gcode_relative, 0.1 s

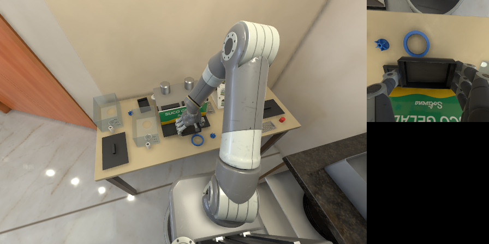R 524 27 101, 10 2 -99, -12 99 1, 124, tips 0 -77 176, 30 71 178, 0 71 178, -30 71 178. Base. Camera 11 146 920, 56 -8 -82, -15 -99 0

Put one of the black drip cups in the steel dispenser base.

G91 G1 X14.6 Y-15.1 Z0.3 A0.0 B0.0 C0.0 S109.0
